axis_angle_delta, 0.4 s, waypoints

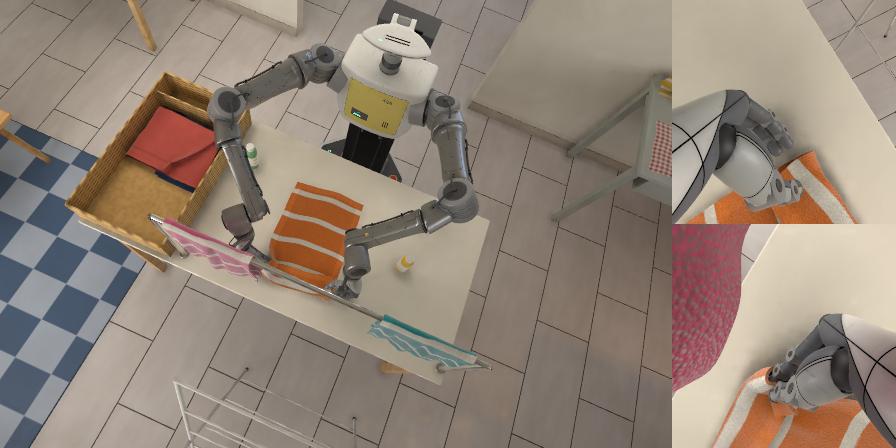R 773 -123 842, 13 85 -51, 14 -53 -84, 0, tips 17 44 136, 26 56 136, 8 58 137, -11 52 131. L 756 131 843, 22 -57 -79, -2 -81 58, 38, tips 14 -24 134, 25 -78 136, 7 -78 135, -11 -78 132. Base. Camera 1047 112 2218, -35 -5 -93, -39 91 10

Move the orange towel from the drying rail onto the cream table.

right position: 0.2 -0.5 2.0; rotation: 0.23 -0.93 0.29 10.5; thumb: 0.5 3.7 -1.9; index: -0.6 -2.1 -1.0; middle: -0.2 -1.3 -0.7; ring: 0.0 0.0 0.0
left position: -0.1 0.6 0.2; rotation: -0.92 0.02 -0.39 12.4; gripper: 3.8; thumb: 0.0 0.1 0.0; index: 0.0 0.2 0.0; middle: 0.0 0.0 0.0
base: 0.0 0.0 0.0
